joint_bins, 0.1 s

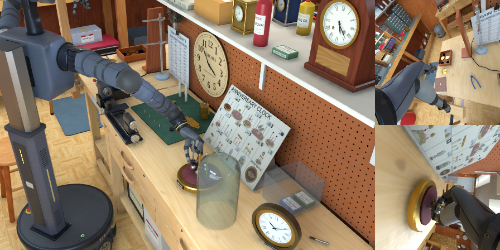R joints 73 109 -121 96 30 -74 75, 87 -762 69, -70 -26 -67, 32 -95 2, 9, tips 16 31 124, 15 65 126, 6 45 63, -10 43 56, -22 41 51. L joints 109 43 -72 102 78 -98 56, 541 175 456, 0 0 -100, -100 0 0, 96, tips 15 12 123, 21 -106 124, 4 -106 125, -13 -107 122, -28 -104 102. Torso joints 717. Base. Camera -1114 -1381 1111, 74 40 -54, 48 -88 0

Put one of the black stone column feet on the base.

127 125 124 125 129 130 132 0 128 128 128 128 128 128 128 128 128 128 128 128 128 128 128 128 128 128 127 128 128 128 255 128 128 128 128 128 128 128 128 128 128 128 128 128 128 128 128 128 128 128
